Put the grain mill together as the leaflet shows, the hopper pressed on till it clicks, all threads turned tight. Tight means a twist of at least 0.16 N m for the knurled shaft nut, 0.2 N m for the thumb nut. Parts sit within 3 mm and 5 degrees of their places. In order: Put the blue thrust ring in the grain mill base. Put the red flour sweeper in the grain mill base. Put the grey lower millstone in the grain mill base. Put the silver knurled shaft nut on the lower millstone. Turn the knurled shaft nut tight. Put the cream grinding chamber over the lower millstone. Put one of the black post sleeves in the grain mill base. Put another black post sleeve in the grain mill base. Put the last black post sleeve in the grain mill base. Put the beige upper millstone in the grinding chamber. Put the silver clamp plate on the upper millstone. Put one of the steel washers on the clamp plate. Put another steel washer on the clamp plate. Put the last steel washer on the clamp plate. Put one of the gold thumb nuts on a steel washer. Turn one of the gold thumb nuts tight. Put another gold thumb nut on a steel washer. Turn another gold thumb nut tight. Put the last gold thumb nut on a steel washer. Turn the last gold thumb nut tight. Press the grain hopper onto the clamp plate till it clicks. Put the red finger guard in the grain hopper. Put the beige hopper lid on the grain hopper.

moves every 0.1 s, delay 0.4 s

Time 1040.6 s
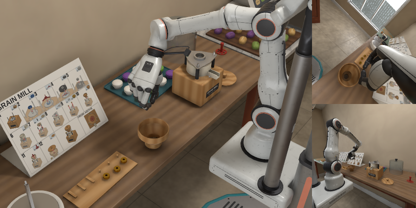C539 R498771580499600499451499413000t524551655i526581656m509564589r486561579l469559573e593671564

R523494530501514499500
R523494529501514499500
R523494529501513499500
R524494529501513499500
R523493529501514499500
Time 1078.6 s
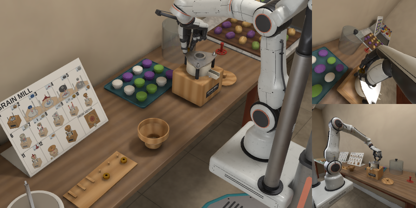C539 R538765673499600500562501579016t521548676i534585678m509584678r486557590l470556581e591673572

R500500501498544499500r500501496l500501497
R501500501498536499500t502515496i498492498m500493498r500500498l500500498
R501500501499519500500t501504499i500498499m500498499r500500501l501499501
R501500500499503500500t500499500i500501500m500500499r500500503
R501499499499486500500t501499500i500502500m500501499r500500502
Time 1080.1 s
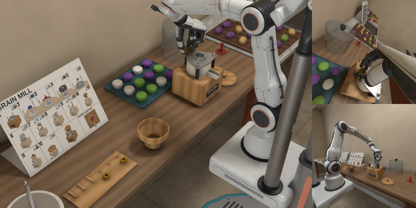C539 R538765673500600498565501576025t520543676i534590678m509590677r487557586l470557578e587674576

R501498499501513501500t500502500i500499500m500499500
R500499500500532500500t501509497i499494498m500496498r500500498l501500498
R499500500500543500500t502517495i498490497m499493497r500500496l501501496
R499500501500549499500t503520493i498488496m499492496r500500496
R500499501499550499500r500500496l501501496
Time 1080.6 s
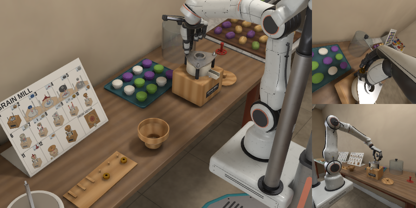C539 R538765673500600499519501598019t521547677i534588678m509587678r486557594l469556585e600670564

R500499502499549499500t504520493i498488496m500493497r500500496l501501497
R500499502498550499500t504520494r500501496l501501497
R500499502498547499500r500501496l500501497
R501499502499542499500
R501499501499529499500t502510498i499494499m500496499r500500499
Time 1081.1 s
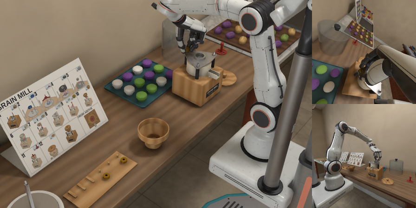C539 R538765673499600500590501545015t520548676i534586678m508584676r486557588l470557579e581677581

R502499501499513500500t500499500i500499500m500499500r500500502l501499502
R502499501499496500500i500501500m500501500
R501500500499481500500t501499499i500502499m500502499
R501499500500467501500t501499500i500503500
R501499499501457501500t500499500m500502500
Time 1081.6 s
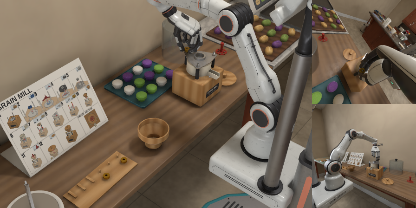C539 R537765673500600500599500484017t520547677i534586678m508584677r486558585l470558577e571688596

R502498498501452501500t500499500m500501500
R501498498501452501500
R501498498501451501500
R501498498502452501500
R502498498502454502500t501503500i499496500m501499501r500499507l500498507
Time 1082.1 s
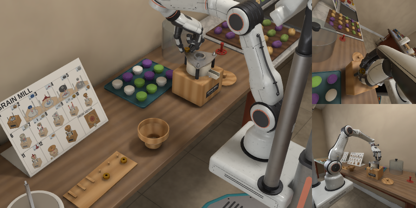C539 R538765674500600498589501545023t520544676i534589678m508587677r486558586l470557578e581678583

R502498498501460502500t501504500i499495500m501498501
R502498499501472502500i499494500m500497501l500499505
R502498500501498501500t500501500i500498499m499500500
R501499500501522501500t500508498i499495498m500497498r500500498l501501498
R500500500501538500500t501516495i498491497m500494497r500500496l501501496
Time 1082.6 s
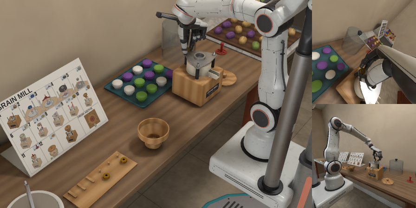C539 R538766673501600498523502597020t521546676i534587679m509587678r486557592l470555584e599671565

R500499500500546499500t502520493i498489496m500492496r500500496
R500499501499549499500t503519494r500500496l501501496
R500499501499550499500t503519494i498489497m499491497r500500496l501501497
R501499501499550499500r500500496l501501497
R501499501498549499500r499501496l500500497
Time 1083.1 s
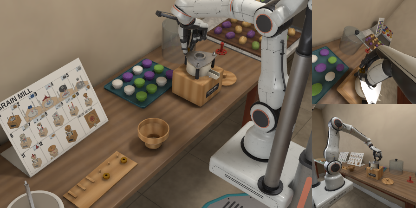C539 R538765673499600500551501586016t520548676i534586678m509586677r486557590l470556582e596671568

R501500501498545499500m500492497r499501496l500500497
R501500501498537500500t503516495i498492497m500494497
R501500500499523500500t501506498i499497499m500498499r500500501l501500500
Rt500499500i500501500m499500500r501500503l501500502
R501499500499501500500i500501500m500501500
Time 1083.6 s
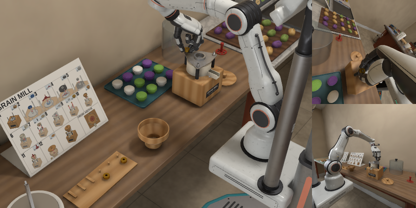C539 R537765674500600500599500512015t520548676i534585678m508585677r486557584l470557577e576681588

Rt501499500i500502500m500502500r500500501
Rt501498500i500502500m500502500
Rt501497500i500503500m500503500
Rt500498500i500502500m500502500
Rt500499500i500502500r500500503l500499502
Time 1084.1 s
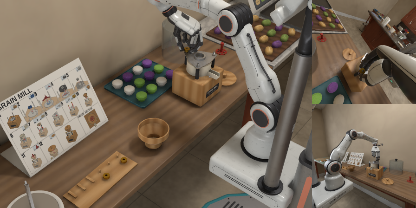C539 R537765674500600500599500484020t520546676i534587678m508587677r487558586l470557577e571688597

Rt501500500m501501500r499501505l500498504
Rr499501505l500499505
Rr500500503l501499503
Rr500500503l500500503
Rr500499502
R501499499500499500500r500499502
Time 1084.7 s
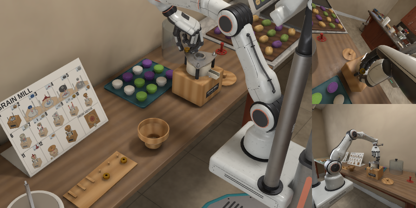C539 R537765674500600499599500484025t521543676i534590678m509590678r486558589l470556581e571688597

R501499499500488500500
R500499498500475500500
R501498498501463501500
R501498498501455501500
R501498498501452501500
R500498498501450501500
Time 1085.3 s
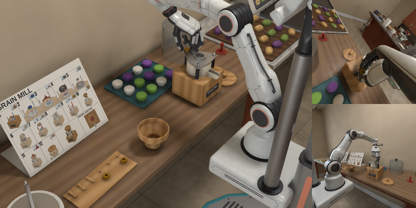C539 R537765674500600499600500491026t521543676i534590678m509590678r486557594l469556584e572687595

R501498498501451501500
R502498498502451501500t500499501i500498500
R502498498502457502500t500504501i500494500m500496501
R502498498502463502500m500496500
R502498500502482502500t500506500i500494500m500495500
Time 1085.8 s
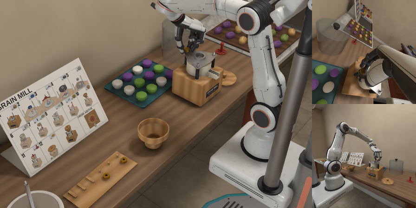C539 R537765673500600498568501574026t521543676i534590678m509590678r486557594l469556584e590673573

R501499500501508501500t500506499i500499499m500500499
R500499500500529500500t500506498i499495498m500498499
R499500500500542500500t502514495i498492497m500494497r500501497l501500497
R499500500500547499500t503521493i497487496m499490496r500500496l501501496
R499499501499550499500t504522493m499490496r500500496
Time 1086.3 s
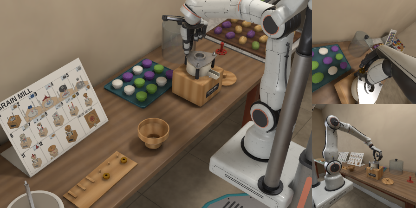C539 R538765673500600499517501599018t521546677i534586679m509586678r486557594l469556584e600670564

R500499501499550499500t504521493r500500496l501501496
R500499501499550499500m500492497r500500496
R500499501498548499500r500501496l501501497
R501499501498543499500r499501496l500501497
R501499501499533499500t502513497i499492498m500495498r500500498l500500499
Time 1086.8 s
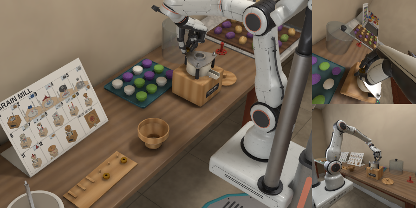C539 R538765673499600500577501564015t520548676i534585678m508585677r486557590l470557581e586675577

R501499501499517500500t500502500i500499500m500499500r500499502l500499501
R501499500499499500500t500499500i500501500m500501500
R501499499499483500500t501499500i499502500m500501500r500500502l501500502
R501499499500470500500t501499499i500502499m500502499
R501499499501459501500t500498500i500503500m500502500
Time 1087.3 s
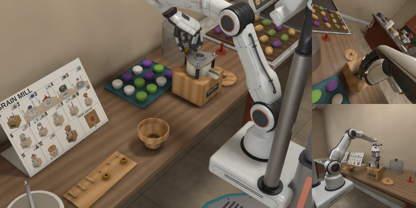C539 R537765673500600500599500488015t520548676i534585678m509585677r486557584l470558576e571687595

R501499498501453501500t500497500i500503500m500503500
R501498498501451501500t500498500
R502498498501451501500m500501500r500500501l500499501
R502498498501452501500r500500503l500499502
R502498498502454502500t501504500i500496499m500498500r499500507l500498506
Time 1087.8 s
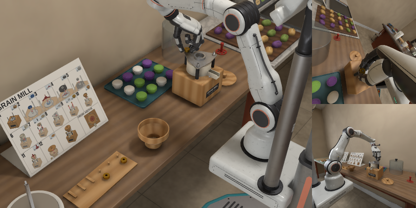C539 R537765674500600499597500524022t520545677i534588678m508588677r487557587l470557578e576681587

R501498499502459502500t501505500i500494499m500496500l500499505
R502498499502468502500t501505500i500494500
R502498499501493501500t501500500i500501500m501500500
R501499499501518501500t501507498i499498499m500498499r500501498l501500499
R499500500500535500500t501515495i498493497m500494497r500500496l501501496
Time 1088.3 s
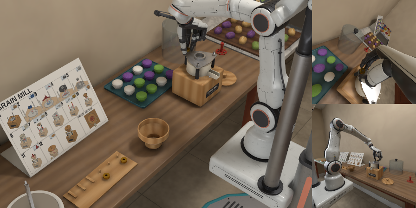C539 R538766673501600498532501595022t521545677i534588678m508589678r486556592l470555583e598671566

R500500501500545500500t502520493i498489496m499491496r500500496
R500500501499549499500t502519494r500500496l501501496
R500499501499549499500r500500496l501501497
R500499502499550499500i498490497r500501496l501501497
R501499502498549499500m500494498r500501496l500501497
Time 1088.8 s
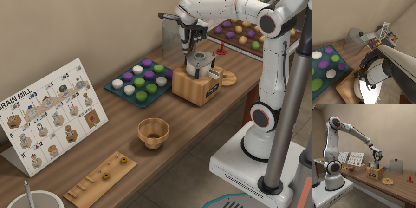C539 R538765673499600499548501588017t521549676i534587678m509586677r486557591l470556582e593672571

R501499501498546499500t503519494r500501496l500501497
R501499501498539499500t503517495i498491498
R501500501499527499500t501508498i499496499m500497499r499500500l501500500
R502500500499510500500t500499500i500500499m500500499r500500502l500499502
R502499500499492500500t500499500i500501500m500501500
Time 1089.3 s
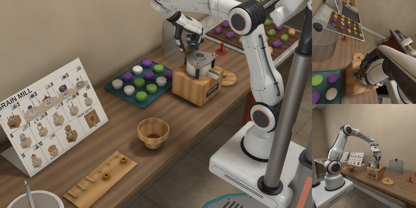C539 R537765673499600500599501515016t520549676i534586677m508585677r486558585l470558577e574683590

R501499500499477500500t500499500i500502500m500502500
R501499499500465500500t500499500i500502500m500502500l501500500
R501499498501456501500i500501500
R501498498501453501500
R501498498501451501500t500500499i500499500
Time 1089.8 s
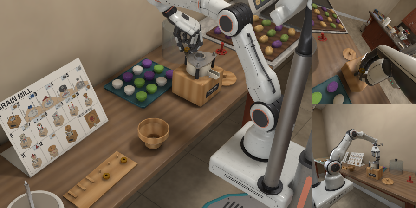C539 R537765674500600499600500494020t520546676i534588678m508586677r486558585l469557577e572685593

R502499498501451501500
R502498498501452502500
R502498498501454502500t501498501i500497500m501498501r500499508l500498508
R502498499502461502500t501497501i500496500
R501498499502477502500i500499501m501497501
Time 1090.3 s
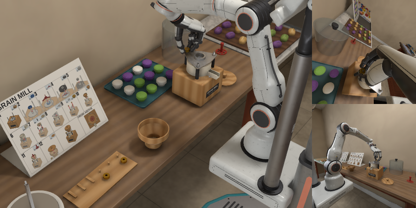C539 R537766673501600498571501570022t520545676i534588678m508588677r486558585l470557577e589673574

R501498499501503501500t500502500i499500500m500501500l501500501
R500499499501526501500t501509498i499497498m500498498r499501498l501500498
R499500500500540500500t501516496i499492497m499494497r500500496l501500496
R500500500500547499500t502519494i499490497m499491496r500500496
R500500501499549499500r500500496l501501496
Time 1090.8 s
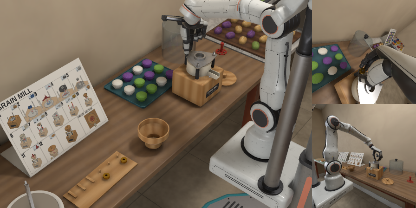C539 R538766673500600499515501599023t521542677i534587679m509587678r486557593l469555585e600670564

R500499501499550499500i498491497m500492497r500500496l501501496
R500499501499550499500t502517495r500501496
R500500501498549499500r500501496l500501497
R501500501498545499500r499501496l500501497
R501500501498535499500t502512496i499494498m500494498r500500498l500500498
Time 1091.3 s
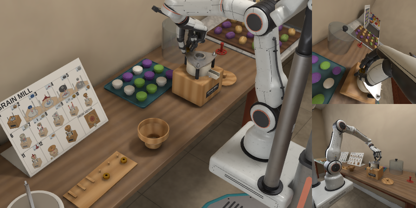C539 R538765673499600500581501559016t521548675i534585677m508585677r486557588l470556580e583676580

R501500500499520500500t501504499i500498499m500498499r500500501l501499501
Rt500499500i500501500m500501500r500500503
Rt501499500i500502500m500501500r500500502l501500502
Rt501499500i500502500m500502500
hold
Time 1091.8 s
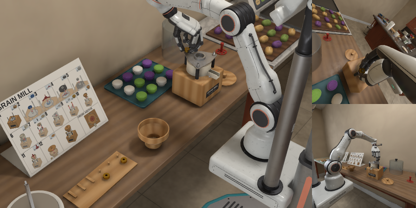C539 R537765674500600500599500486016t520548675i534585677m509585677r486557583l470557575e571688596

Rt500499500
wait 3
R501499500i500501500m500501500r500500503l500499502
Rt500499500m500502500r499501505l499500504
Rt500498501i500502501r499500506
R501499499r500500503l500500502
Rr500500503l501500502
